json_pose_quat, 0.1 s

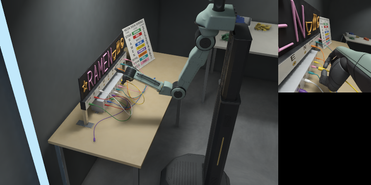R 608 -171 1019, 41 -19 -89, -28 -96 8, 0, tips 23 41 129, 25 65 131, 8 54 76, -13 52 68. Base. Camera 230 1709 2305, 11 -80 -59, -99 -14 0
{"arm": {"position": [0.608, -0.171, 1.019], "rotation": [0.069, 0.964, -0.131, 0.220], "gripper": 0.000, "thumb": [0.023, 0.041, 0.129], "index": [0.025, 0.065, 0.131], "middle": [0.008, 0.054, 0.076], "ring": [-0.013, 0.052, 0.068]}, "base": [0.000, 0.000, 0.000]}

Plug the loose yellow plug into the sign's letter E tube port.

{"arm": {"position": [0.645, -0.177, 1.023], "rotation": [0.050, 0.965, -0.118, 0.230], "thumb": [0.024, 0.049, 0.125], "index": [0.027, 0.058, 0.126], "middle": [0.008, 0.054, 0.075], "ring": [-0.013, 0.052, 0.067]}}
